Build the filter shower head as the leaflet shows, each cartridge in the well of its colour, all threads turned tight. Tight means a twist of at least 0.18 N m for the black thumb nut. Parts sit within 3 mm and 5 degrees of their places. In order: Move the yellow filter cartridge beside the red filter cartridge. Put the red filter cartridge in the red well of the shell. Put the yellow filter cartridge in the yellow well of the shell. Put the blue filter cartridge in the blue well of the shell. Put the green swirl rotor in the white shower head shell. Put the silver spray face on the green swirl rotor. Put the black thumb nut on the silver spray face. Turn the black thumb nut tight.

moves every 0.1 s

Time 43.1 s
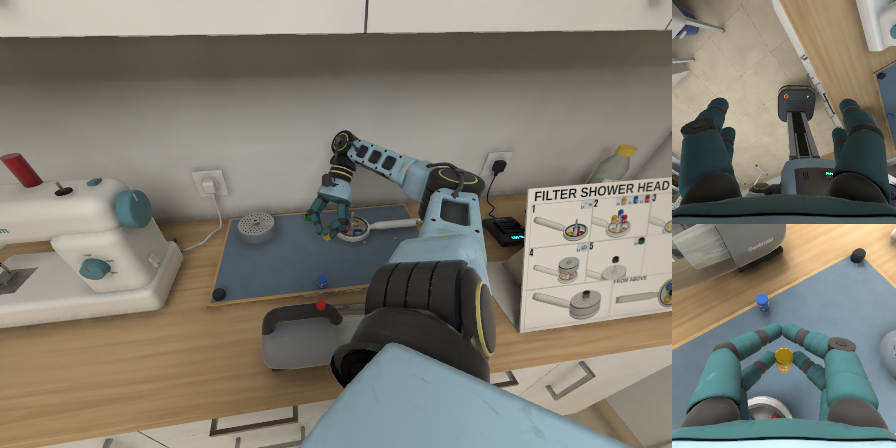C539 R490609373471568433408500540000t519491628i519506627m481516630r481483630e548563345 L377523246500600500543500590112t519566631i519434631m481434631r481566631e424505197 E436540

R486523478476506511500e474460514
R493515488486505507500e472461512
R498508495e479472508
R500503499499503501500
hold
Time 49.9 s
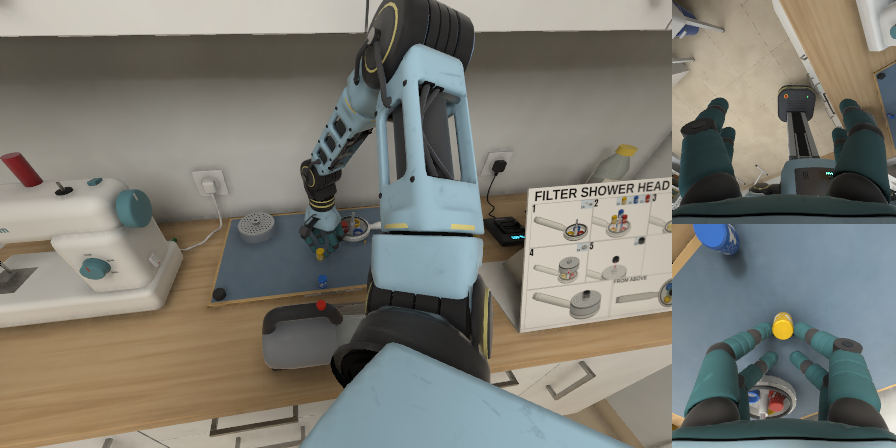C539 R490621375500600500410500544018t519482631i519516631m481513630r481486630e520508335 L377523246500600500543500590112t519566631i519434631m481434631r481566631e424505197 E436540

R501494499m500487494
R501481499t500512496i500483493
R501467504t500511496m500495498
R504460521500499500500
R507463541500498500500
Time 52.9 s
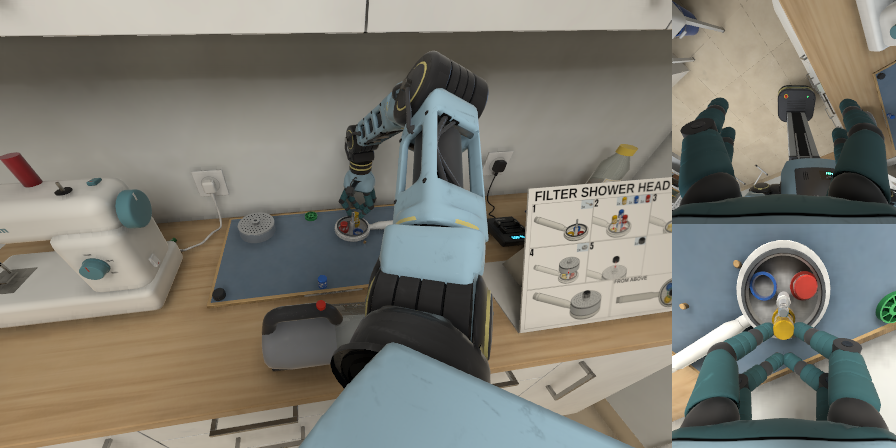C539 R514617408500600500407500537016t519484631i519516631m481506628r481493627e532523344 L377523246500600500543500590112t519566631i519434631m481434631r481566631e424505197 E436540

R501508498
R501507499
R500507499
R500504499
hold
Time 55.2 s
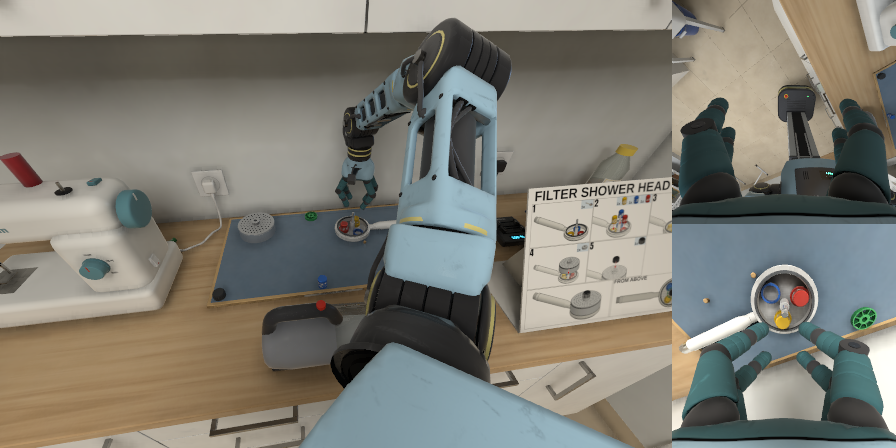C539 R512605404500600501404500526030t519477631i519523631m481523631r481477631e534514338 L377523246500600500543500590112t519566631i519434631m481434631r481566631e424505197 E436540

R481502456499454500500
R479506453499453500500m500501500
R479507452499453500500
R478506452500453500500
R478506452500453500500
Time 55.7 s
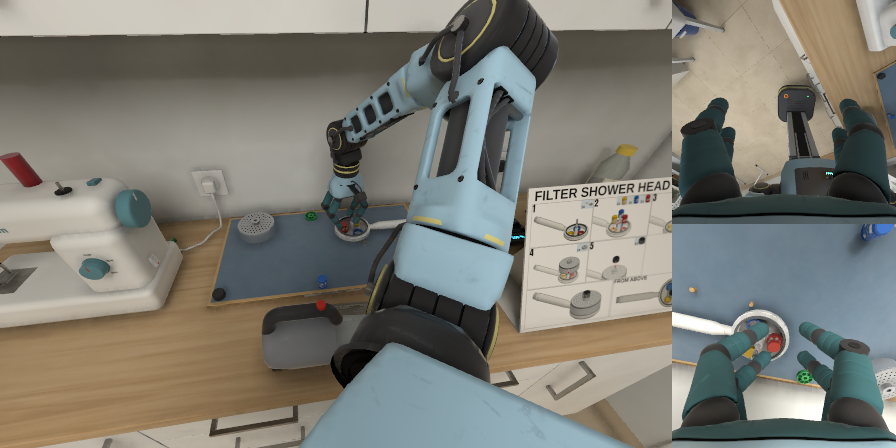C539 R503606384500600501411500454030t519477631i519523631m481523631r481477631e540508331 L377523246500600500543500590112t519566631i519434631m481434631r481566631e424505197 E436540

R479506452499453500500e516502495
R479506452499453500500e518507498
R479507452499453500500e516508500
R479507453499453500500
R479506453499454501500
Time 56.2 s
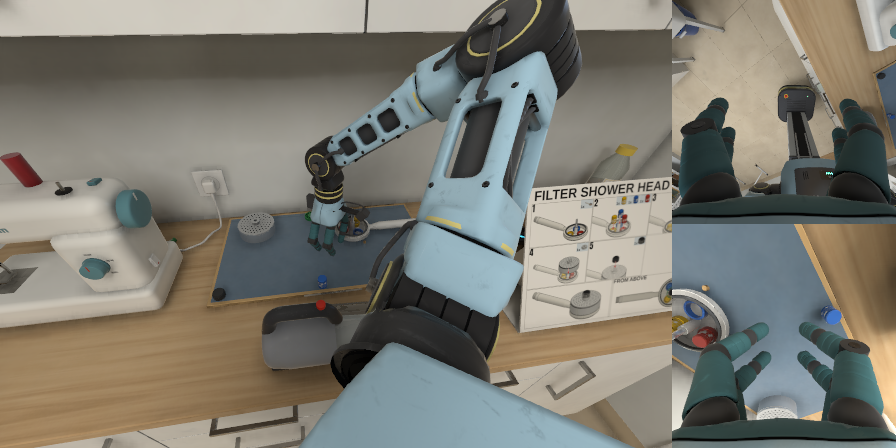C539 R493609364500600500463501407030t519477631i519523631m481524631r481477631e545509329 L377523246500600500543500590112t519566631i519434631m481434631r481566631e424505198 E436540

R479506454499455501500
R482505459500460501500
R486504467500469500500
R492502479500480500500
R496501488499490500500
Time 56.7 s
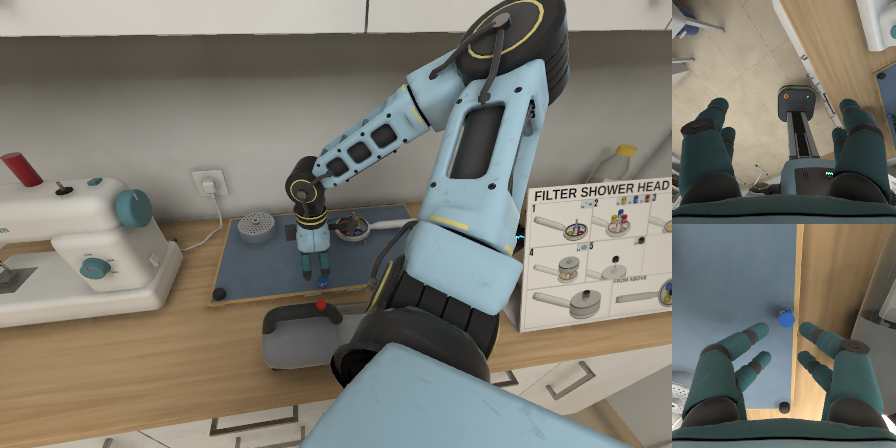C539 R486611349500600501514500401030t519477631i519523631m481524631r481477631e545510331 L377523246500600500543500590112t519566631i519434631m481434631r481566631e424505198 E436540

hold
hold
R500499499500500501500
hold
hold
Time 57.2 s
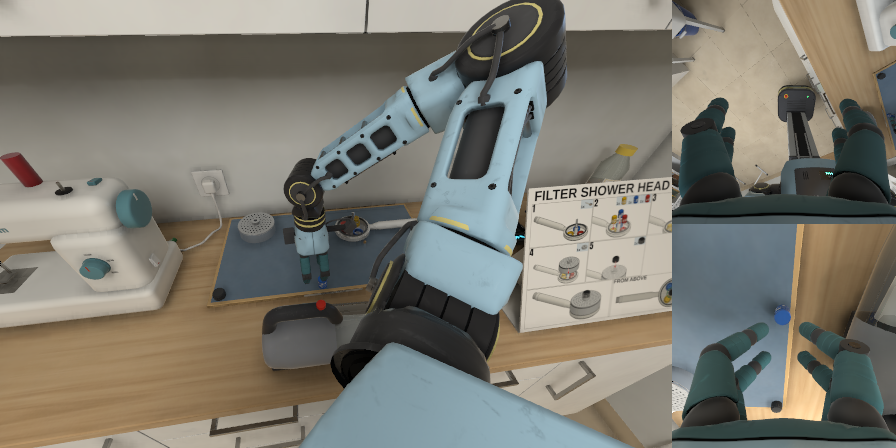C539 R485612347500600500520500402030t519477631i519523631m481524631r481477631e545511331 L377523246500600500543500590112t519566631i519434631m481434631r481566631e424505198 E436540

hold
R501508499500500499500
R500516499
R500521499
R500519499
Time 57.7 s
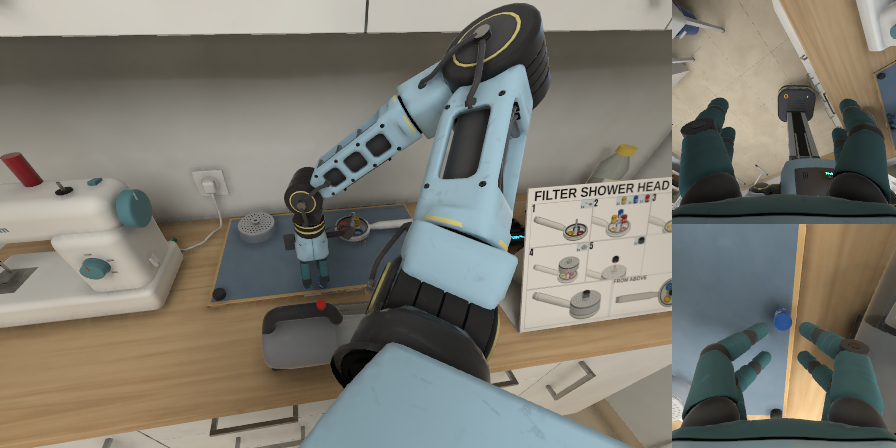C539 R485617347501600499520499402030t519477631i519523631m481524631r481477631e543512334 L377523246500600500543500590112t519566631i519434631m481434631r481566631e424505198 E436540

R501516499
R501513499t500505500i500495500m500495500r500505500
R501508499
Ri500495500
Rt500505500i500495500m500495500r500505500
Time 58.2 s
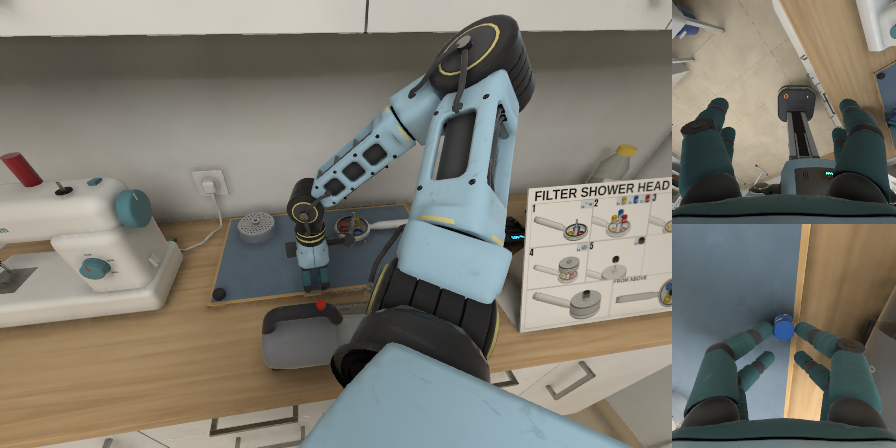C539 R486621347501600500520499402022t519481631i519519631m481520631r481481631e541515336 L377523246500600500543500590112t519566631i519434631m481434631r481566631e424505197 E436540

Rt500504500i500495500m500496500r500505500
Rt500501500i500497499m500498500r500502500
Rt500504498i500491496m500493497r500506497
Rt500508496i500485494m500488495r500511495
R500497499t500510495i500484493m500487494r500513494
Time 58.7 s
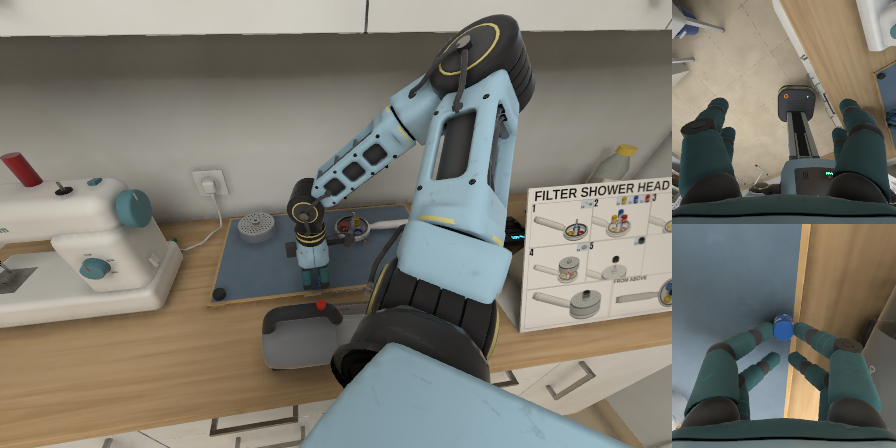C539 R486621347500600500520500402017t519483630i519516631m481510628r481490628e541515336 L377523246500600500543500590112t519566631i519434631m481434631r481566631e424505198 E436540

R500484499t500511496i500484494m500489496r500511496
R501469500501498500500m500494498r500506498
R507461505501490500500
R514462511500479500500
R521474520500467500500
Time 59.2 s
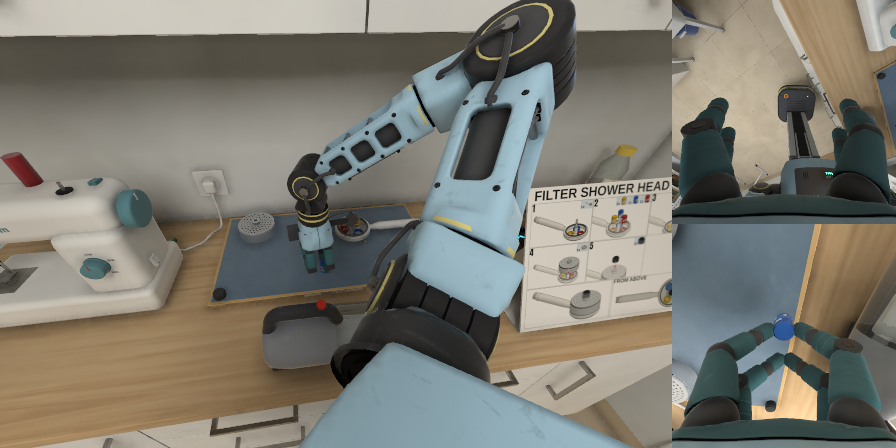C539 R488609350500600500535500406016t519484630i519517631m481506627r481494627e547511331 L377523246500600500543500590112t519566631i519434631m481434631r481566631e425505198 E436540

R526487526500457500500
R529497530500452500500
R530500531500450499500
R530500530501450499500
R531499530501450500500
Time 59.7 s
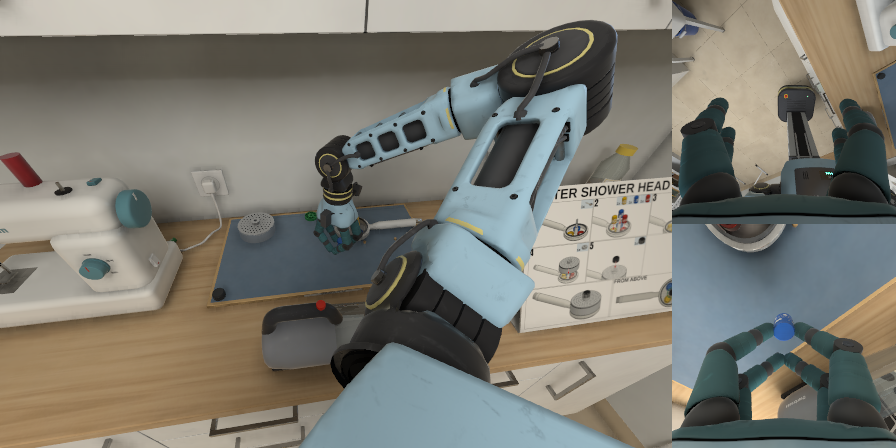C539 R499607362500600499583500445016t519484630i519517631m481506627r481494627e557515327 L377523246500600500543500590112t519566631i519434631m481434631r481566631e424505197 E436540

R531499530501449500500
R531499530501449500500
R531500530501449499500
R530500531501450500500
R529500530501451500500
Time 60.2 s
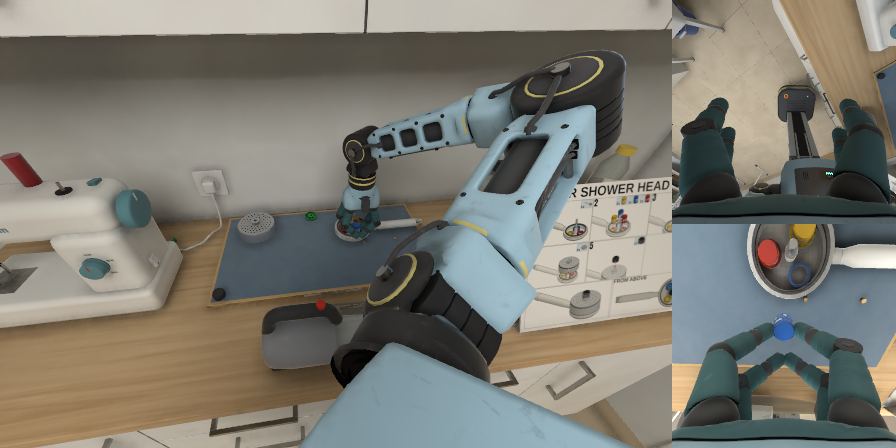C539 R513607377499600499597501524016t519484630i519517631m481506627r481494627e562521327 L377523246500600500543500590112t519566631i519434631m481434631r481566631e424505198 E436540

R527501528501453500500
R522506520501464500500
R514510513501477500500
R507510506501489500500
hold
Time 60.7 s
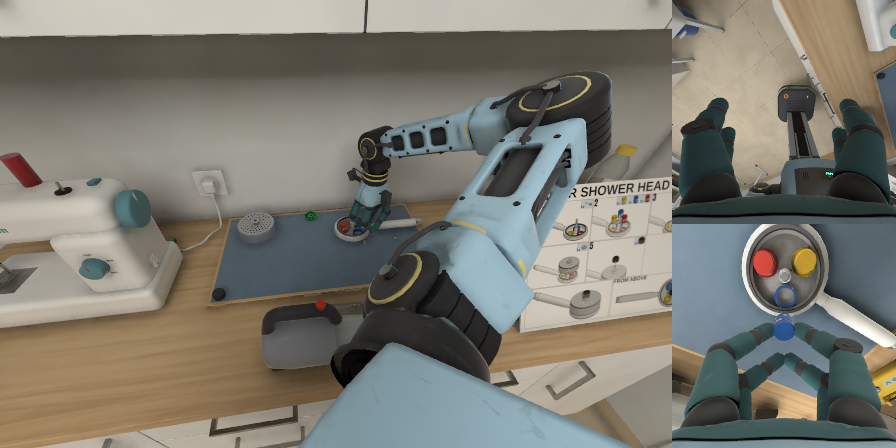C539 R520611385499600500579501562016t519484630i519517631m481506627r481494627e564526328 L377523246500600500543500590112t519566631i519434631m481434631r481566631e424505197 E436540

hold
R501499498
hold
hold
hold
R497501505
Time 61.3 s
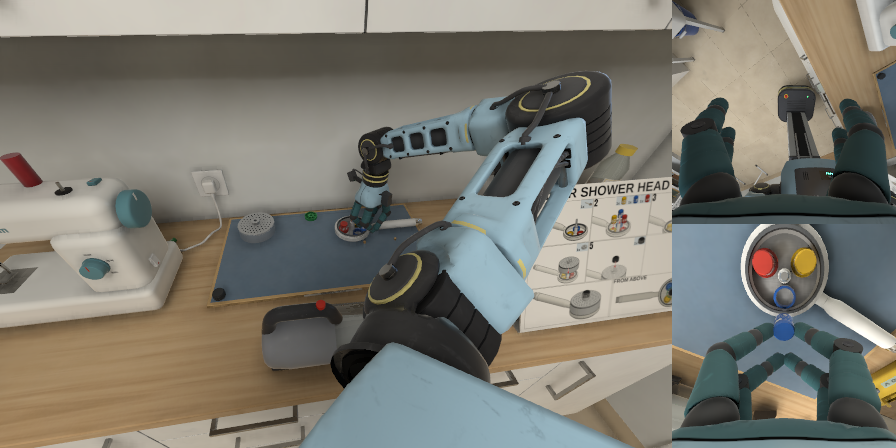C539 R520611385499600500579501562016t519484630i519517631m481506627r481494627e564526328 L377523246500600500543500590112t519566631i519434631m481434631r481566631e424505197 E436540

R493503510
R491506512
R492508510
R496510506
R498509502
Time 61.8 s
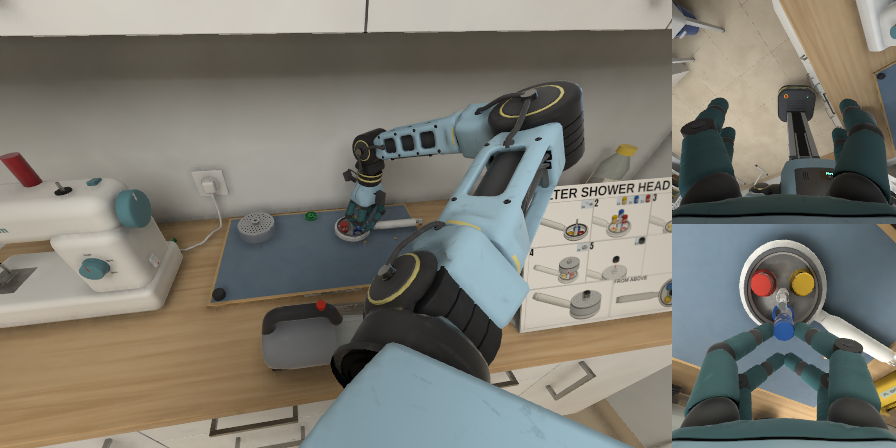C539 R517614389499600500579501562016t519484630i519517631m481506627r481494627e561529333 L377523246500600500543500590112t519566631i519434631m481434631r481566631e424505197 E436540

R500509500
R500508499
R501509499
R500509499
R500508498
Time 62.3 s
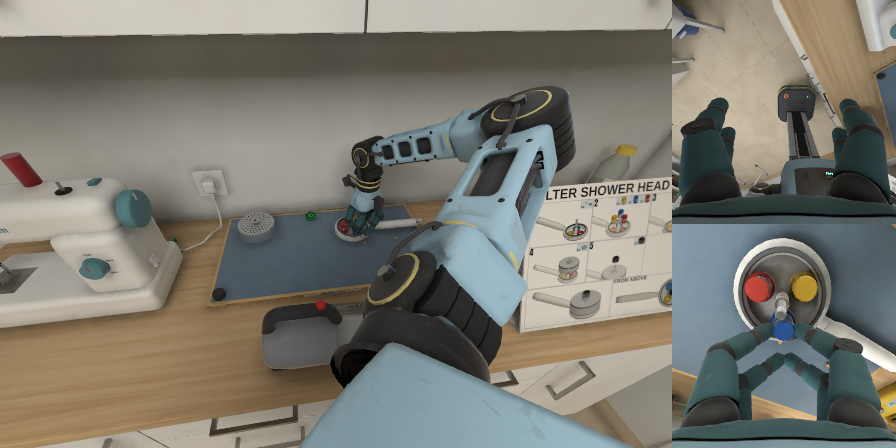C539 R517618390499600500579501562016t519484630i519516631m481506627r481494627e560531334 L377523246500600500543500590112t519566631i519434631m481434631r481566631e424505197 E436540

R501506498
R501504499
R501502499
hold
hold
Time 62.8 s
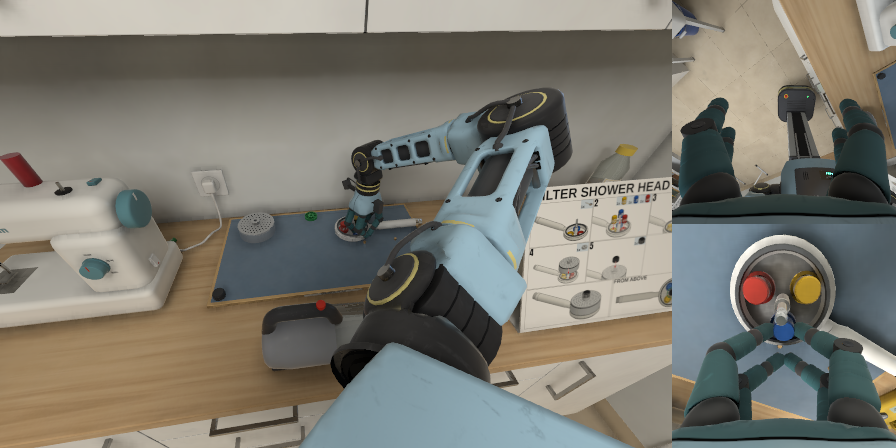C539 R517620390499600500579501562016t519484630i519516631m481506627r481494627e560531335 L377523246500600500543500590112t519566631i519434631m481434631r481566631e424505197 E436540

hold
Rt500507498i500487495m500497498r500503498
Rt500502500i500496499m500499500r500501500
Rt500499500i500501500m500501500r500499500
Rt500497500i500504500m500503500r500497500
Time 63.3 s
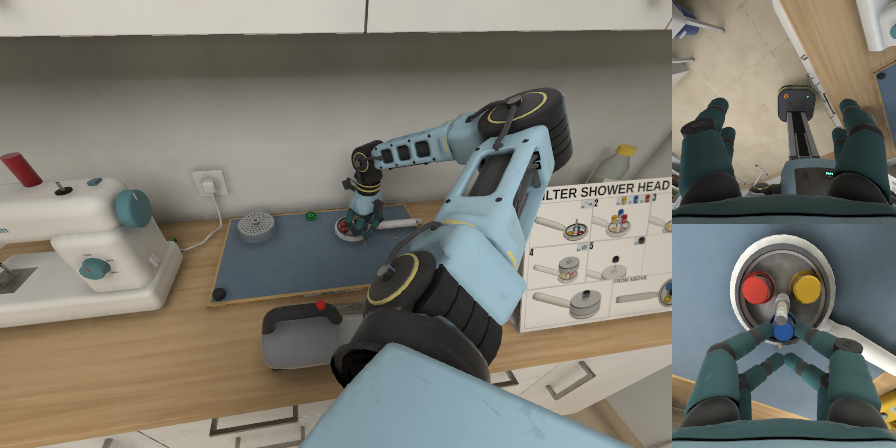C539 R517620390499600500579501562018t519483631i519517631m481507627r481493627e560531335 L377523246500600500543500590112t519566631i519434631m481434631r481566631e424505197 E436540

Rm500503500r500497500
hold
Ri500501500
Rm500507502r500493502
R500496498m500509503r500491503
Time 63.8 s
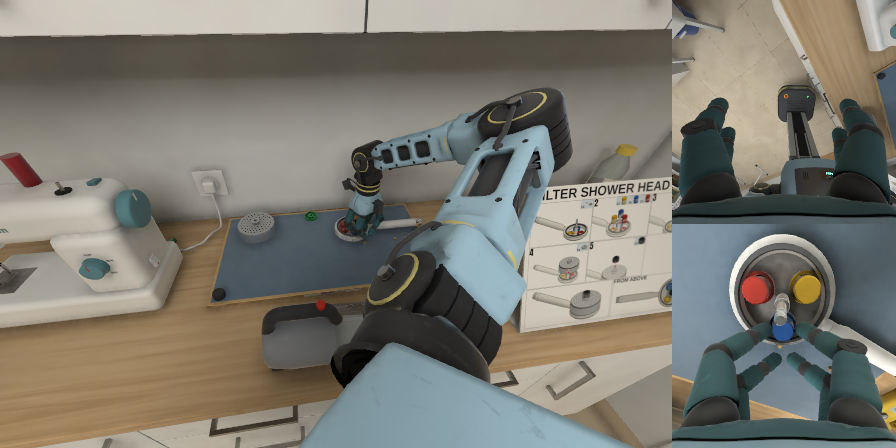C539 R517620389499600500579501562024t519480630i519520631m481512628r481488628e560531335 L377523246500600500543500590112t519566631i519434631m481434631r481566631e424505197 E436540

R500484499t500499500i500501500m500509503r500491503
R500470499500501500500t500494500i500506500m500512502r500488502
R496461501500508500500t500488500i500512500m500516501r500484501
R491461503500517500500t500489501
R487471505500530500500
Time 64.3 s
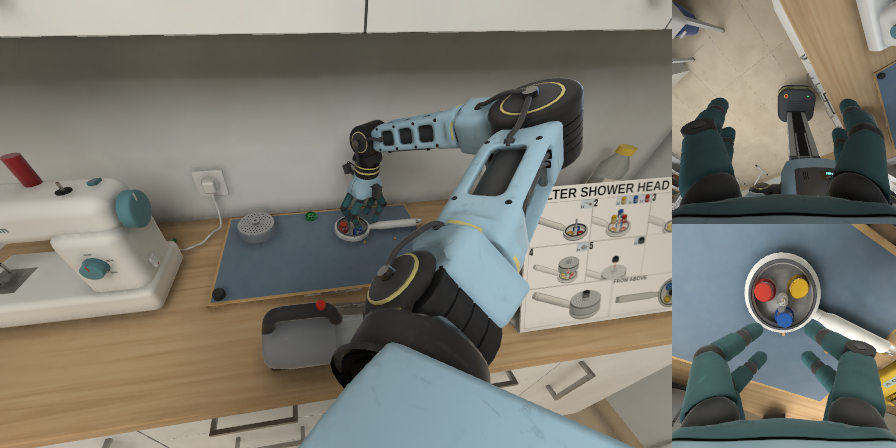C539 R515608391499600500586500552044t519469631i519530631m481530631r481470631e561528333 L377523246500600500543500590112t519566631i519434631m481434631r481566631e424505198 E436540

R487483506500539499500
R486493506500545500500t500499500
R485497507500548500500e490506511
R484498507500548500500
R483499507500548500500
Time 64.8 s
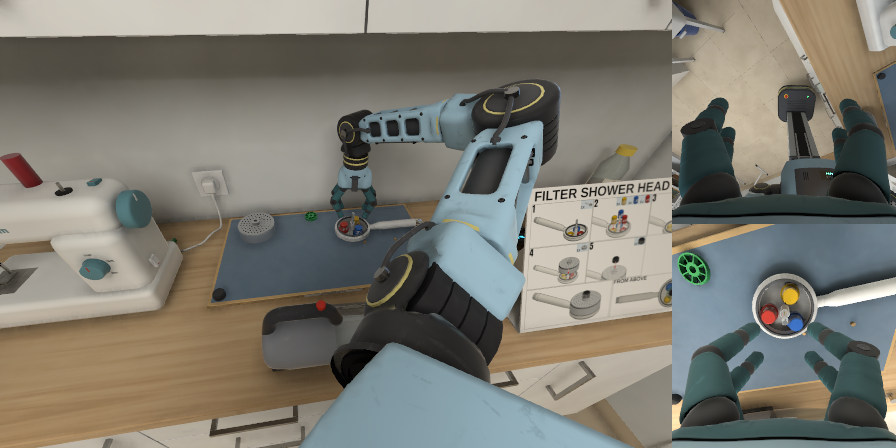C539 R509605394500600500599500487048t519468631i519532631m481532631r481468631e557529336 L377524246500600500543500590112t519566631i519434631m481434631r481566631e424505197 E436540

R483500507500548500500
R483500507500548500500
R483501507500549500500
R483501507500548500500
R482502508500548500500
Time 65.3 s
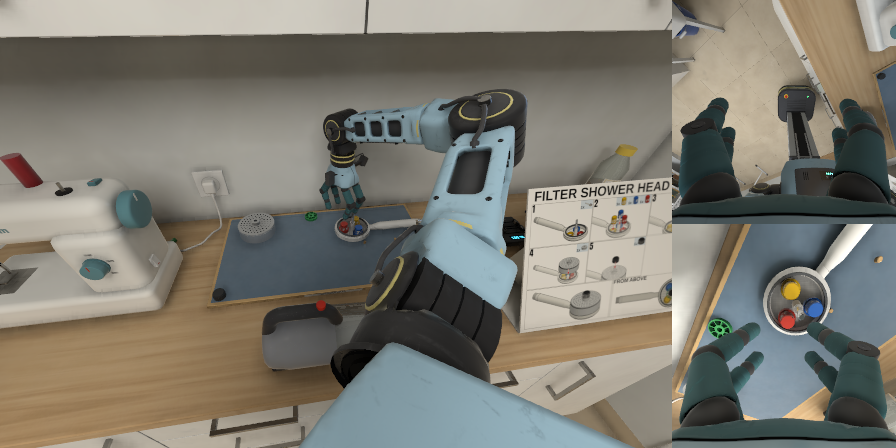C539 R501606397500600499565499424048t519468631i519532631m481532631r481468631e551533341 L377524246500600500543500590112t519566631i519434631m481434631r481566631e424505197 E436540

R482503508500548500500
R482504508501549500500
R484504507501549500500
R484504506501548500500
R484505506500548501500
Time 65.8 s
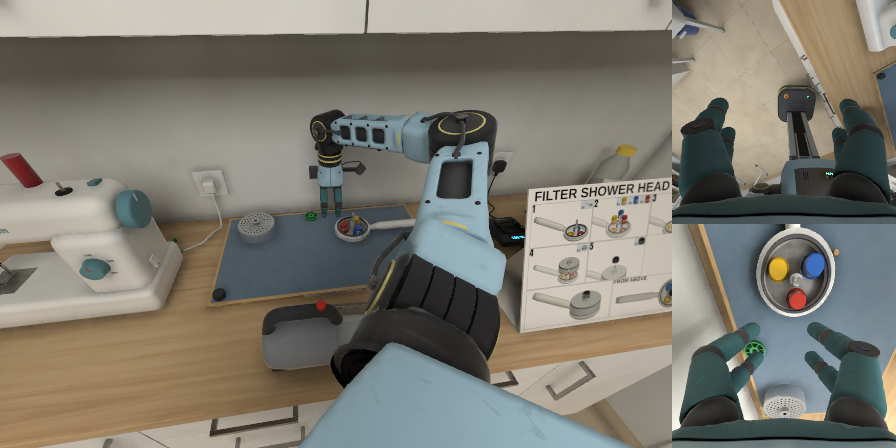C539 R493608401500600499499499400048t519468631i519532631m481532631r481468631e546541346 L377524246500600500543500590112t519566631i519434631m481434631r481566631e424505197 E436540

R484506507500548501500
R485506507500549501500e487558508
R485507507501548500500e481559506
R484506506501545500500
R486505504501537499500
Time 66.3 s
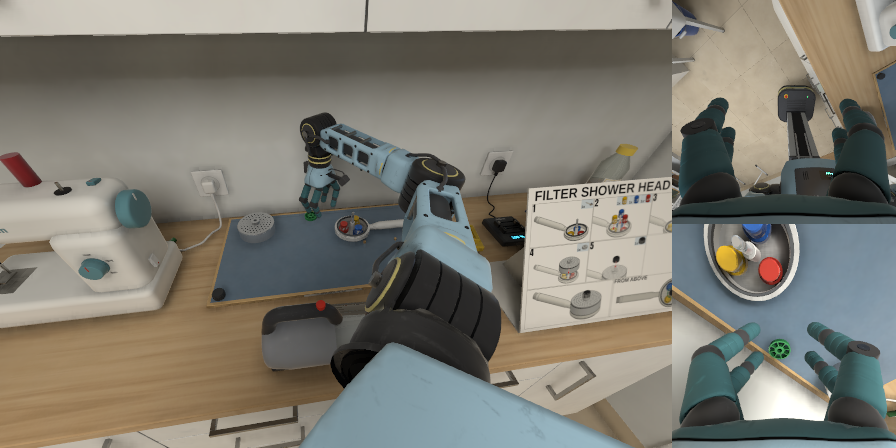C539 R487610405499600499434499425048t519468631i519532631m481532631r481468631e540561349 L377523246500600500543500590112t519566631i519434631m481434631r481566631e424505197 E436540

R490503502500527500500
R495502500500516500500
R498500500501508500500
hold
hold
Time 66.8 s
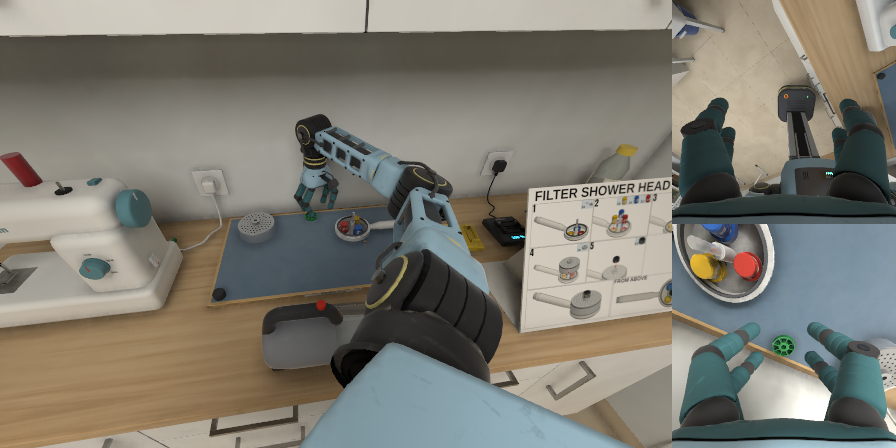C539 R484611406500600500420500439048t519468631i519532631m481532631r481468631e536565349 L377523246500600500543500590112t519566631i519434631m481434631r481566631e424505197 E436540

R501499498500500500500
hold
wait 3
R498507502501500501500
R495515506502500502500
R492522508503500502500
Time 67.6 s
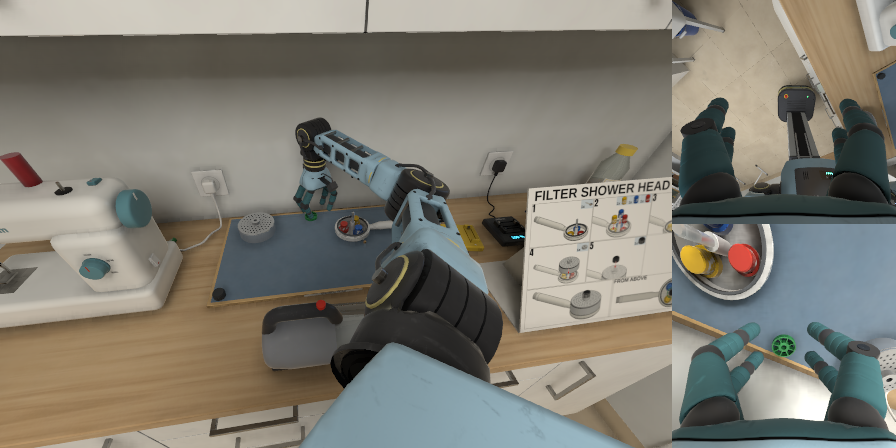C539 R483615407498600501420499439048t519468631i519532631m481532631r481468631e535567349 L377523246500600500543500590112t519566631i519434631m481434631r481566631e424505197 E436540

R492523508503500502500
R494521506503500501500
R497518503
R499514500
R500512499
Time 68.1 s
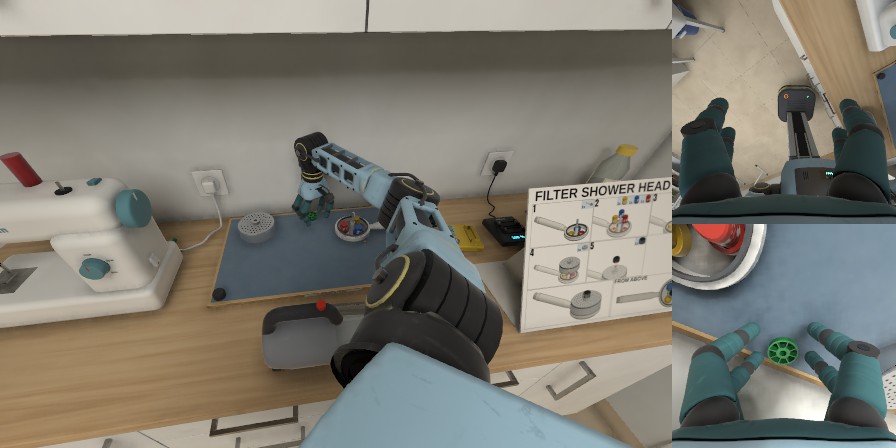C539 R481623410497600503420500439048t519468631i519532631m481532631r481468631e532571349 L377523246500600500543500590112t519566631i519434631m481434631r481566631e424505197 E436540

R501508499
hold
hold
Rt500505500i500495500m500495500r500505500
hold
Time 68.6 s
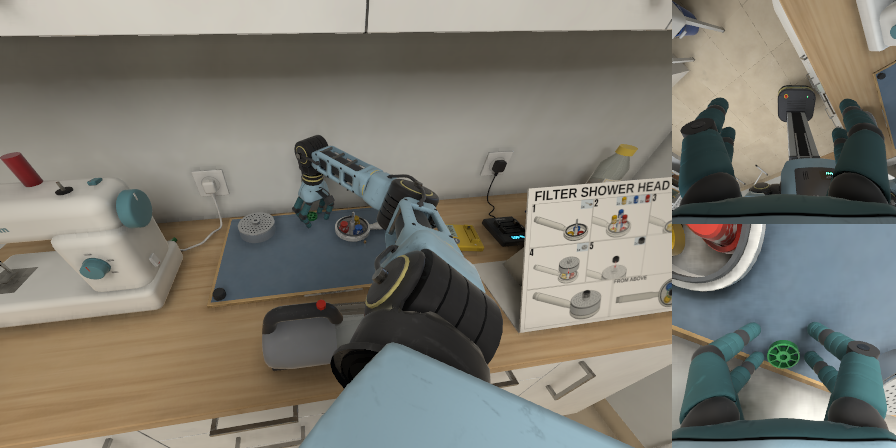C539 R481625410498600504420500439046t519469631i519531631m481531631r481469631e531571349 L377523246500600500543500590112t519566631i519434631m481434631r481566631e424505197 E436540

hold
Rt500505500i500495500m500495500r500505500
Rt500505500i500495500m500495500r500505500
R500501498t500505500
R500501498500500501500t500501500i500499500m500499500r500501500
Rt500503499i500494499m500494499r500506499
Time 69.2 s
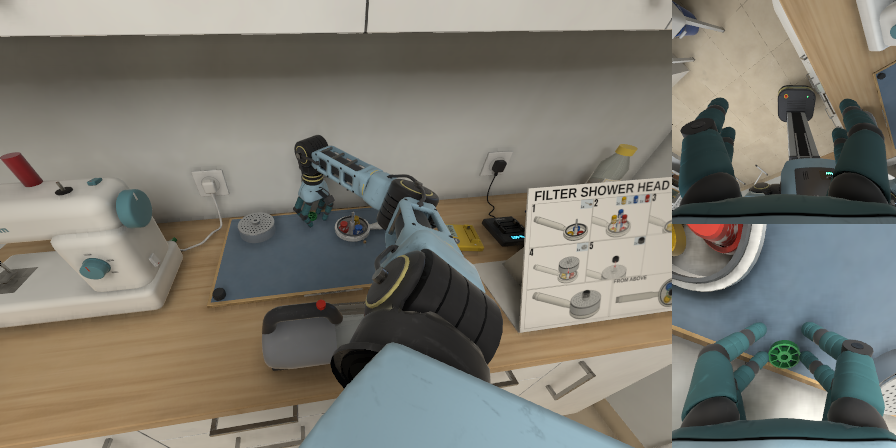C539 R481625410498600504420500439035t519474631i519526631m481526631r481474631e531571349 L377523246500600500543500590112t519566631i519434631m481434631r481566631e424505198 E436540

Rt500507498i500490497m500488497r500512497
Rt500508498i500488497m500487497r500513497
Rm500487496r500513496
Ri500496499
Rt500496502i500508503m500498501r500502501
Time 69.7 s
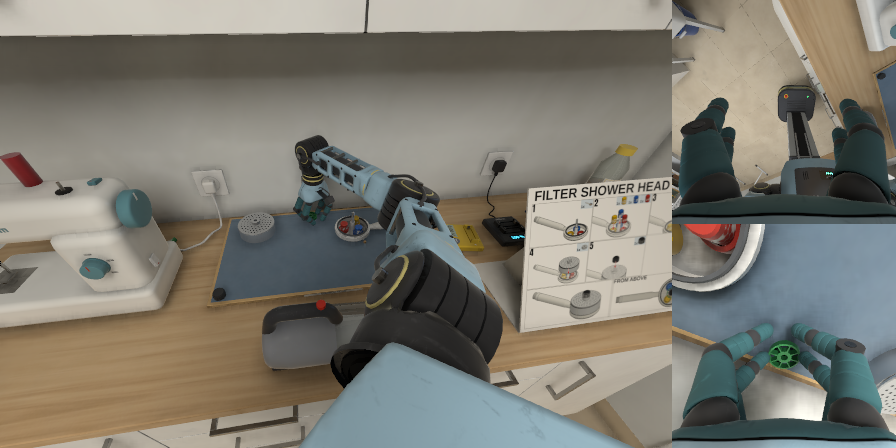C539 R481625410497600504420500439017t519482629i519515628m481525631r481475631e532571349 L377523246500600500543500590112t519566631i519434631m481434631r481566631e424505197 E436540

Rt500495502m500498501r500502501
Rr500503501
Rm500496500r500504500
R501499499t500497500r500505499
Rt500497501m500495499r500505499
Rt500498501r500506499
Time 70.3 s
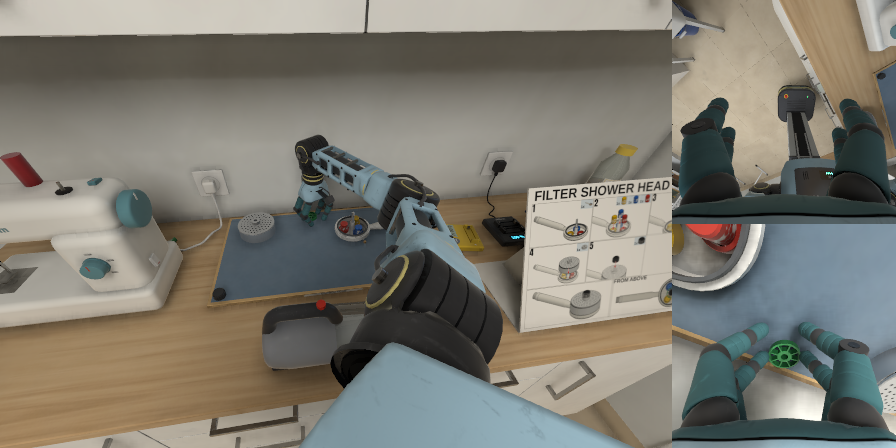C539 R481625410497600504420500439030t519476631i519523631m481526632r481475632e532571349 L377523246500600500543500590112t519566631i519434631m481434631r481566631e424505198 E436540

Rt500501500m500494499r500506499
Rt500501500
Rm500493498r500507498
R500500498
Rm500492498
Rm500492498r500508498
Rm500492498
Rm500491498
Rr500509498
hold
R501500497m500490498
R504499488r500510498
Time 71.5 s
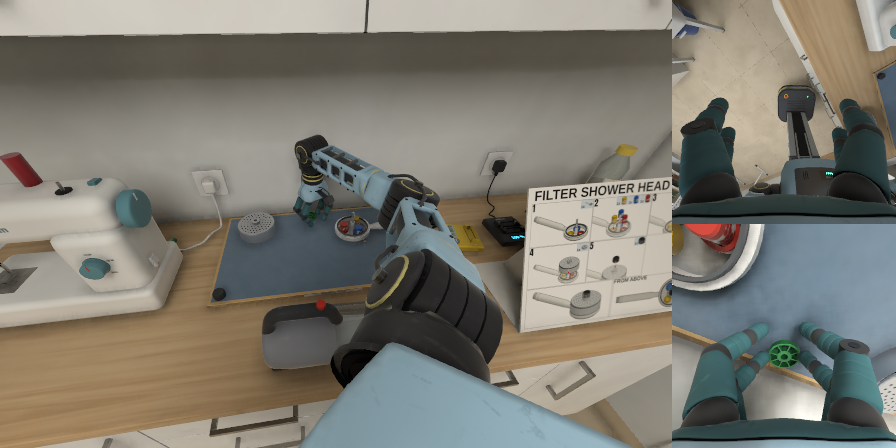C539 R481625410497600504420500439030t519477631i519523631m481525631r481475631e532571349 L377523246500600500543500590112t519566631i519434631m481434631r481566631e424505197 E436540

R507498477m500490497r500510497
R509500471m500490497
R508502472t500495500i500505500m500494498r500506498
R505503480t500491500i500509500m500501498r500500498
Rt500491500i500511500m500502499r500498499
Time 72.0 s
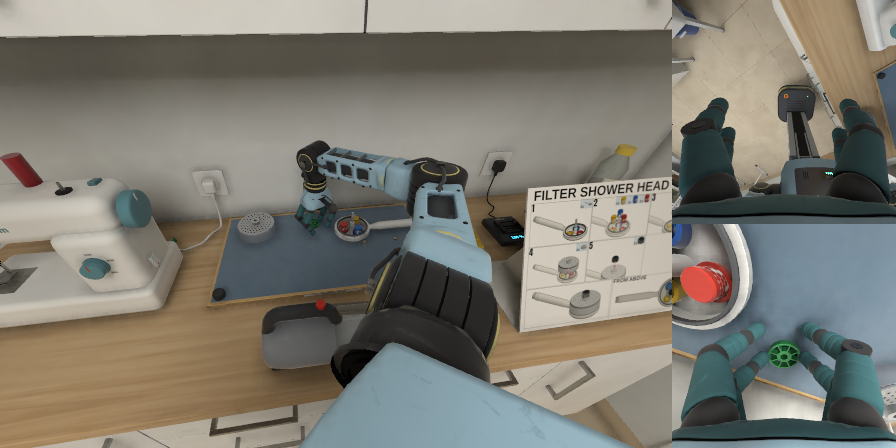C539 R483625401497600504420500439038t518472631i519526631m481526631r481474631e542562348 L377523246500600500543500590112t519566631i519434631m481434631r481566631e424505198 E436540

Rt500492500i500511500m500503499r500497499
Rt500494500i500510500m500504500r500497500
Ri500508500m500505500r500496500
R501502500500500500500t500495500m500505501r500495501
R497502507
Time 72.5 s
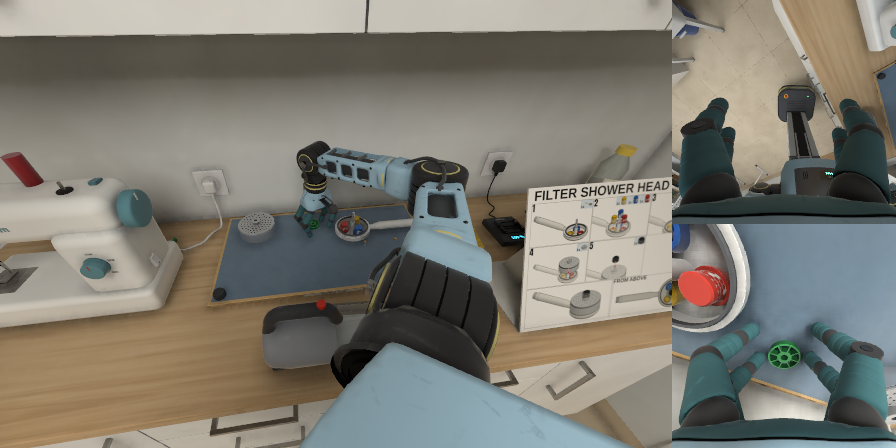C539 R484625401498600504420500439053t519467631i519536631m481531631r481469630e542561348 L377523246500600500543500590112t519566631i519434631m481434631r481566631e424505198 E436540

R491502515498500499500i500502500
R485502520497500498500m500500501r500500501
R482502519497500498500t500504500i500493500m500494499r500506499
R485502513t500509499i500487499m500489498r500511498
Rt500511499i500484498m500487497r500514497
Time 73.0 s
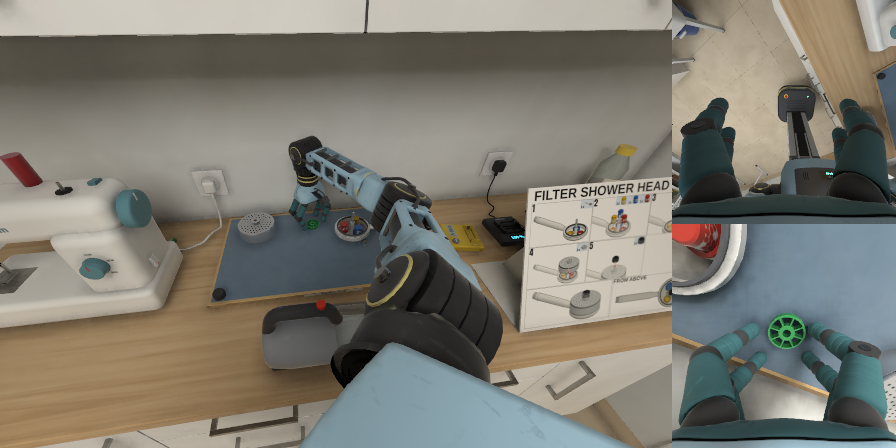C539 R479625408500600500420500440049t519468630i519533631m481528630r481472630e529573349 L377523246500600500543500590112t519566631i519434631m481434631r481566631e424505198 E436540

R497501501i500489498m500492498r500508498
Rt500502500i500495500m500499500r500501500
Rt500502501i500501501m500501502r500499502
Rt500500501i500505501m500505502r500495502
R499501499
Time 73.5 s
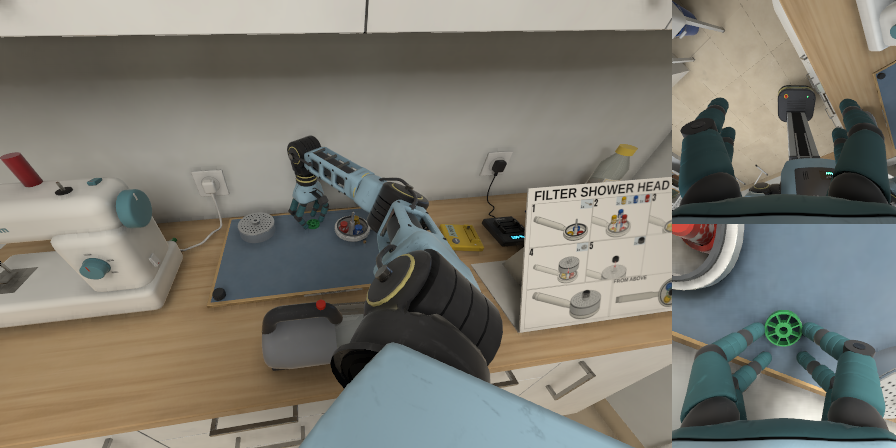C539 R478625408500600500420500440038t519473631i519527630m481523630r481477630e527573349 L377523246500600500543500590112t519566631i519434631m481434631r481566631e424505198 E436540

R497501499i500501500m500501500r500499500
Rt500505499i500494499m500494499r500506499
Rt500509498i500488498m500489497r500512497
Rt500510498i500488498m500488497r500513497
R500499499i500488497m500491497
